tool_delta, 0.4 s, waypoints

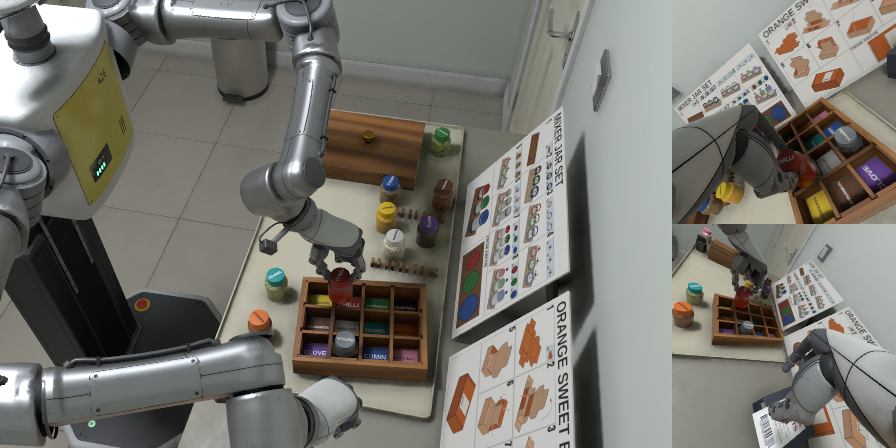R -16 905 392, -1 100 0, 70 0 71, 32, tips 13 17 134, 16 84 135, 7 47 80, -11 44 72. L 12 967 709, 6 100 -1, -99 6 9, 18, tips 14 -25 134, 17 -71 135, 7 -48 68, -11 -45 61. Base. Camera 1099, 0 76 65, 100 0 0

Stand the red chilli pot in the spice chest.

R500500500500500500499t500500500i500500500m500500499r500500500 L488486508499500499485t501484496i501515496m500500500r500499499 B500500500
